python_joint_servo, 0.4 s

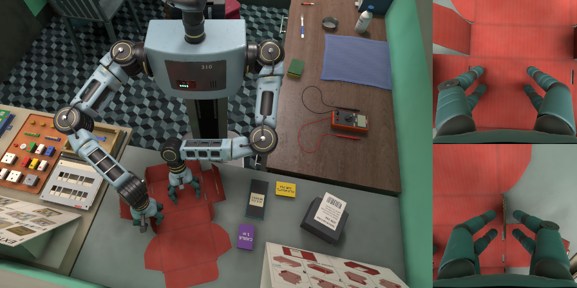R joints 72 40 -85 91 -109 77 -52, 530 -168 851, 14 3 -99, 24 -97 0, 26, tips 19 -21 131, 19 21 131, -19 21 131, -19 -21 131. L joints 68 2 -98 92 -138 93 20, 433 -50 827, 44 14 -88, 28 -96 -1, 69, tips 19 43 131, 19 -42 131, -19 -42 131, -19 43 131. Torso joints 686. Base. Camera 748 104 1834, -47 -4 -88, -3 100 -3
right.servo_j([1.259, 0.703, -1.478, 1.589, -1.902, 1.352, -0.914])
right.gripper.move(0.026)
right.move_thumb(0.019, -0.021, 0.131)
right.move_index(0.019, 0.021, 0.131)
right.move_middle(-0.019, 0.021, 0.131)
right.move_ring(-0.019, -0.021, 0.131)
left.servo_j([1.195, 0.041, -1.707, 1.614, -2.408, 1.623, 0.347])
left.gripper.move(0.069)
left.move_thumb(0.019, 0.043, 0.131)
left.move_index(0.019, -0.042, 0.131)
left.move_middle(-0.019, -0.042, 0.131)
left.move_ring(-0.019, 0.043, 0.131)
torso.move(0.686)
base.move(0.000, 0.000, 0.000)

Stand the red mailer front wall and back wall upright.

right.servo_j([1.258, 0.702, -1.477, 1.577, -1.898, 1.350, -0.925])
right.move_middle(-0.019, 0.022, 0.131)
right.move_ring(-0.019, -0.021, 0.130)
left.servo_j([1.185, 0.005, -1.732, 1.549, -2.400, 1.626, 0.318])
left.move_middle(-0.019, -0.043, 0.131)
left.move_ring(-0.019, 0.048, 0.132)
torso.move(0.685)
